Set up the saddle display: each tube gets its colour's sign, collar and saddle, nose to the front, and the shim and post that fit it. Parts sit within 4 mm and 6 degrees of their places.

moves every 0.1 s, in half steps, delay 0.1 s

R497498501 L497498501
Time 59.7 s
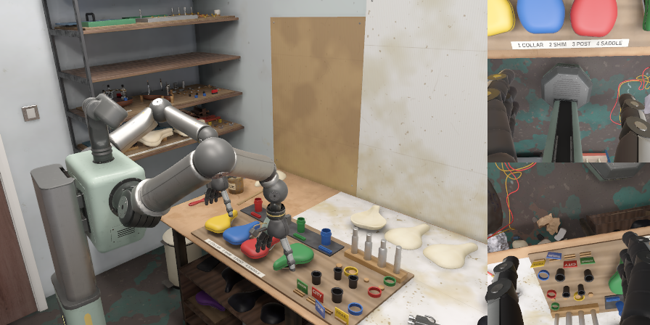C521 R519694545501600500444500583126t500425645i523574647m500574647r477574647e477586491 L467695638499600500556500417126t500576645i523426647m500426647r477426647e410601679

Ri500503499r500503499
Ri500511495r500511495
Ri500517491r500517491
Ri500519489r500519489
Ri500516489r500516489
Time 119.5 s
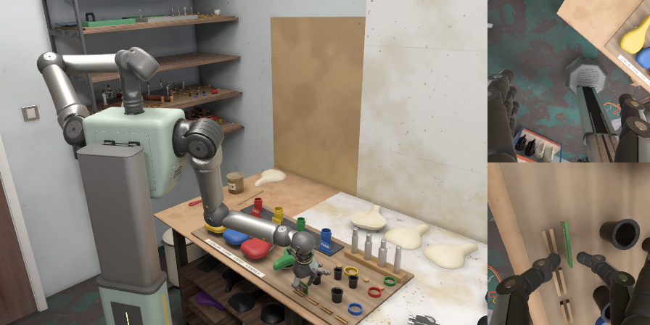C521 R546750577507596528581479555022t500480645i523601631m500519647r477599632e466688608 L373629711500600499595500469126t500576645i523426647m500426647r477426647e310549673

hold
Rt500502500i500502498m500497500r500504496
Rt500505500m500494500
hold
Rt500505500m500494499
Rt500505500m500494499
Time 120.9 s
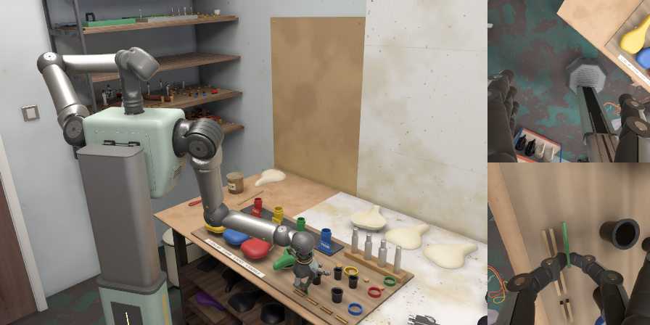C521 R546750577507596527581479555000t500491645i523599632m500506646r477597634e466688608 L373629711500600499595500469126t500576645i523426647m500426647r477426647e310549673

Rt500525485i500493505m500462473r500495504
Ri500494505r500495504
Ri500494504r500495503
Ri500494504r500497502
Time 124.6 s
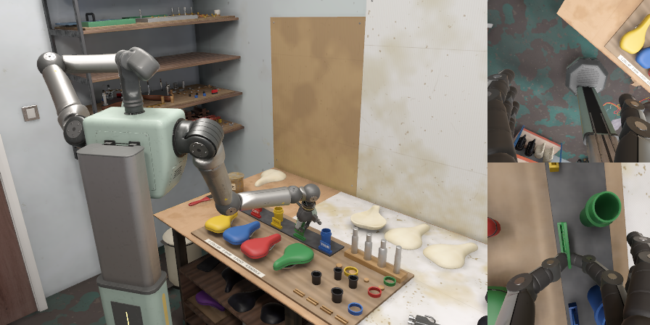C521 R556744668490593535579486560000t500492644i523578645m500506646r477587641e476682620 L373629711500600499595500469126t500576645i523426647m500426647r477426647e310549673

R499508497502500501500
R500506496
R504504493
R503502495497500498500
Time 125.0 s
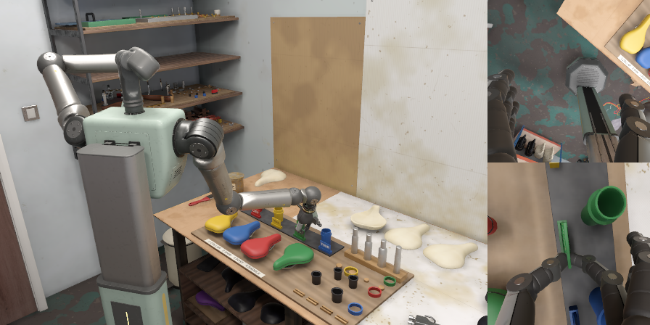C521 R556746667489593536579486560000t500492644i523578645m500506646r477587641e477682620 L373629711500600499595500469126t500576645i523426647m500426647r477426647e310549673

R500500500492500493500
R496500502487500487500
R492500505482500483500
R491504507485500486500
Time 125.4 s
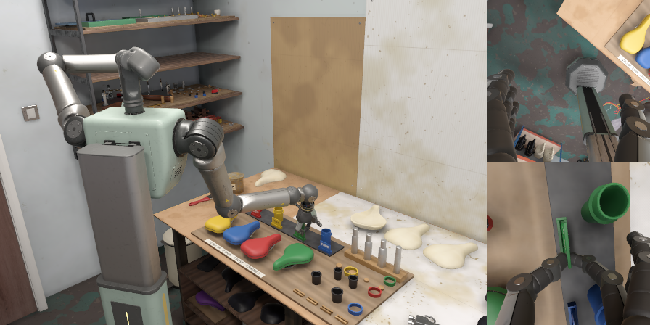C521 R557747667495596528578486561000t500492644i523578645m500506646r477587641e477683617 L373629711500600499595500469126t500576645i523426647m500426647r477426647e310549673

R494508503
R497508501
hold
hold
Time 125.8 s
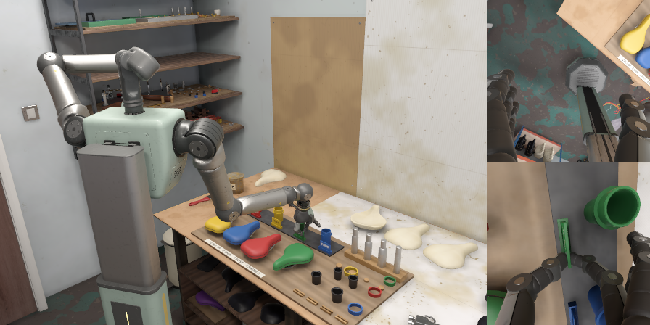C521 R556749668499597523577486562000t500492644i523578645m500506646r477587641e476685612 L373629711500600499595500469126t500576645i523426647m500426647r477426647e310549673

hold
hold
hold
Rt500514493m500477487
Rt500501499m500497499r500501500
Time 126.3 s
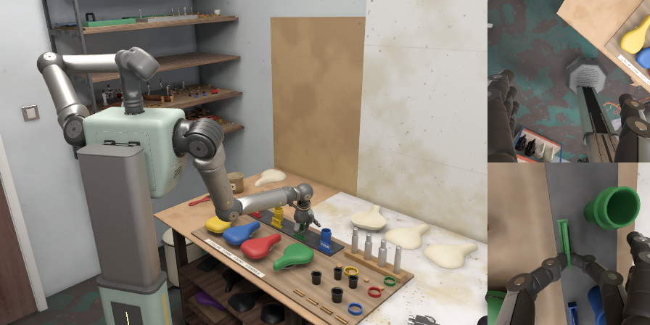C521 R556749668499597523577486562000t500492644i523578645m500506646r477587641e476685613 L373629711500600499595500469126t500576645i523426647m500426647r477426647e310549673

Rt500499500m500501500
hold
Rt500500499r500500501
Rt500499500m500500499
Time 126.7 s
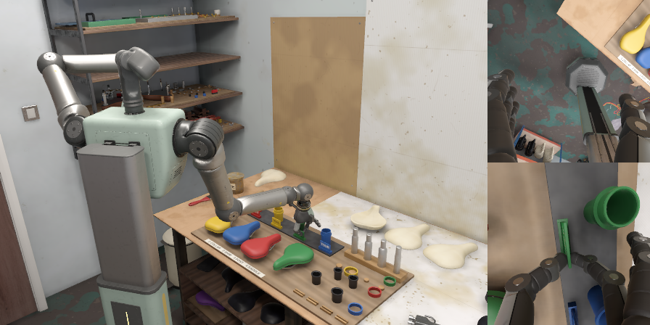C521 R556749668499597523577486562001t500490644i523578645m500508647r477587641e476685613 L373628711500600499595500469126t500576645i523426647m500426647r477426647e310549673

Rt500496500m500503500
Rt500490500i500512494m500510499r500507495
Rt500487500i500514492m500513500r500510493
Rt500487500i500514492m500513500r500508494
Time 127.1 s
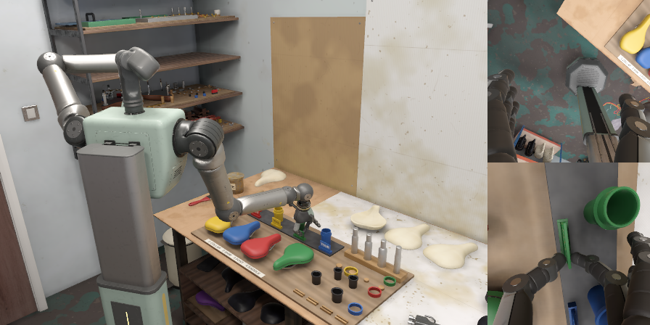C521 R556749668499597523577486562008t500486644i523581644m500512646r477588641e476685613 L373629711500600499595500469126t500576645i523426647m500426647r477426647e310549673

Rt500487501i500512492m500512501r500509492
Rt500488501i500510492m500511501r500508493
Rt500488500m500511500
Rt500488500m500512500
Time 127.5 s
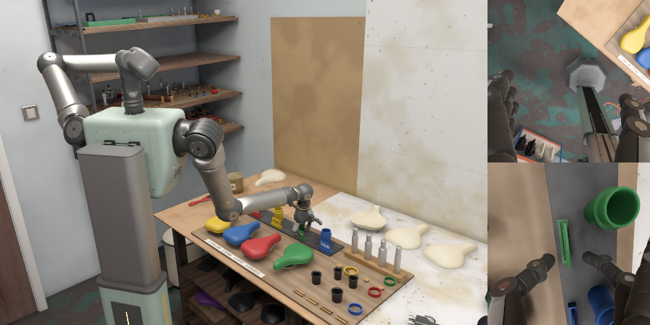C521 R556749668499597523577486562038t500471645i523597634m500527647r477599632e476685613 L373629711500600499595500469126t500576645i523426647m500426647r477426647e310549673

Rt500487500i500503498m500512500
Rt500487500m500512500r500501499
Rt500491500i500504496
Rt500495500i500504496
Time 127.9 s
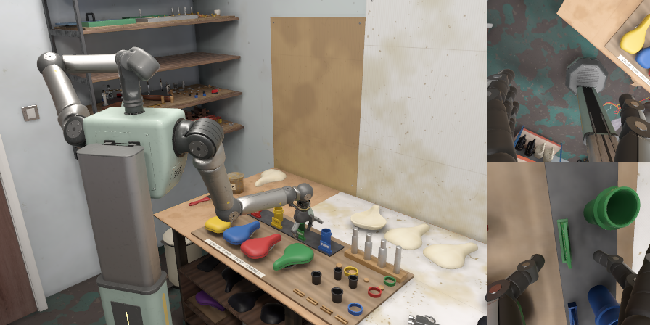C521 R556749668499597523577486562066t500457645i523599633m500541647r477602630e476685613 L373629711500600499595500469126t500576645i523426647m500426647r477426647e310549673

Ri500503497
hold
hold
R499498497
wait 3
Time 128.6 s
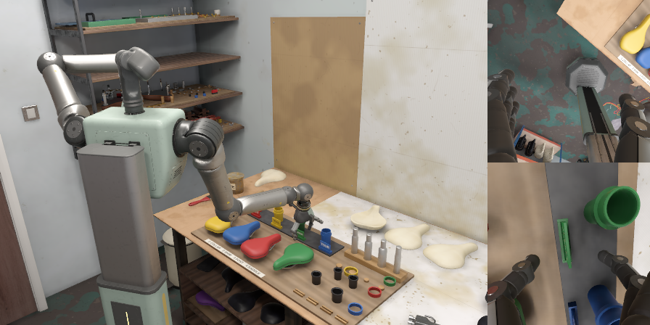C521 R556749668499597523577486562075t500453645i523602629m500545647r477602629e476685613 L373629711500600499595500469126t500576645i523426647m500426647r477426647e310549673

hold
R498496499
R498490499
R499482497
R501468498
R503454488500502500500
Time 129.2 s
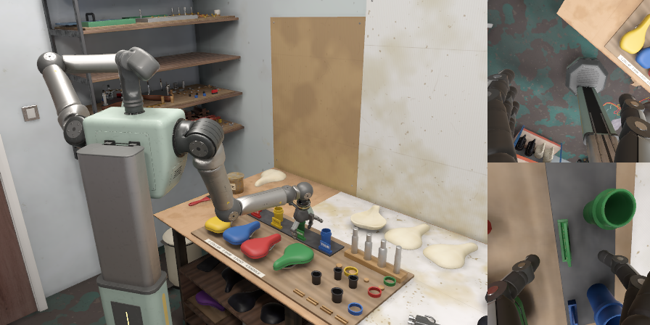C521 R556747668500597523577486562075t500453645i523602629m500545647r477602629e476685612 L373629711500600499595500469126t500576645i523426647m500426647r477426647e310549673

R508438463498508499500
R514440436497510501500
R521458413496510502500
R524478400496512502500
